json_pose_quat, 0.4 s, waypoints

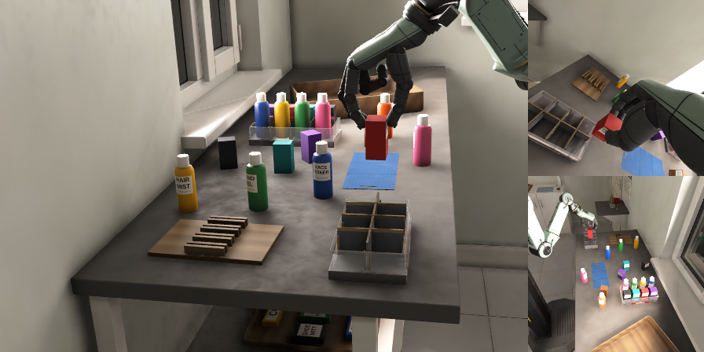R 408 233 197, 1 -1 -100, 100 -10 1, 29, tips 20 31 148, 30 79 150, 8 79 150, -13 52 68. Base. Camera 393 1310 482, 18 -92 -34, -98 -17 -6
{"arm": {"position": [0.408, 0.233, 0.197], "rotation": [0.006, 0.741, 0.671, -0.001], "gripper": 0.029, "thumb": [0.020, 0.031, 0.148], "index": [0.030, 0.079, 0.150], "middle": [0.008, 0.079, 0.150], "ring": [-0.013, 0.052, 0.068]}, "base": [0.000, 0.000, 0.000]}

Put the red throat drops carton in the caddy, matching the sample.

{"arm": {"position": [0.388, 0.306, 0.162], "rotation": [0.001, 0.734, 0.680, -0.002], "gripper": 0.014, "thumb": [0.021, 0.040, 0.147], "index": [0.030, 0.074, 0.149], "middle": [0.008, 0.074, 0.148], "ring": [-0.013, 0.051, 0.068]}}
